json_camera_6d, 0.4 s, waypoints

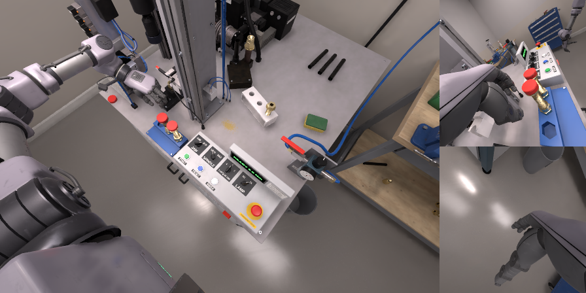R 221 796 808, -28 86 42, 51 -24 83, 96, tips 15 -12 123, 26 106 124, 5 106 125, -16 106 122, -40 102 103. L -256 -173 732, 26 48 84, -91 -16 37, 40, tips 15 -19 124, 23 -74 125, 5 -75 125, -11 -40 66, -27 -38 60. Base. Head 40 68. Camera 1635, 0 -37 -93
{"right": {"position": [0.221, 0.796, 0.808], "rotation": [-0.814, -0.448, 0.371, 0.509, -0.242, 0.826], "gripper": 0.096, "thumb": [0.015, -0.012, 0.123], "index": [0.026, 0.106, 0.124], "middle": [0.005, 0.106, 0.125], "ring": [-0.016, 0.106, 0.122], "little": [-0.040, 0.102, 0.103]}, "left": {"position": [-0.256, -0.173, 0.732], "rotation": [-0.311, 0.863, -0.398, -0.914, -0.156, 0.375], "gripper": 0.040, "thumb": [0.015, -0.019, 0.124], "index": [0.023, -0.074, 0.125], "middle": [0.005, -0.075, 0.125], "ring": [-0.011, -0.040, 0.066], "little": [-0.027, -0.038, 0.060]}, "base": [0.000, 0.000, 0.000], "head": [0.693, 1.190]}

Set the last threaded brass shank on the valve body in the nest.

{"right": {"position": [0.221, 0.796, 0.808], "rotation": [-0.814, -0.447, 0.371, 0.510, -0.242, 0.826], "gripper": 0.096, "thumb": [0.015, -0.012, 0.123], "index": [0.026, 0.105, 0.124], "middle": [0.005, 0.106, 0.125], "ring": [-0.016, 0.106, 0.122], "little": [-0.040, 0.102, 0.103]}, "left": {"position": [-0.189, -0.135, 0.704], "rotation": [-0.667, 0.723, -0.180, -0.740, -0.614, 0.276], "gripper": 0.040, "thumb": [0.015, -0.019, 0.124], "index": [0.023, -0.074, 0.125], "middle": [0.005, -0.075, 0.125], "ring": [-0.011, -0.040, 0.066], "little": [-0.027, -0.038, 0.060]}, "base": [0.000, 0.000, 0.000], "head": [0.690, 1.189]}
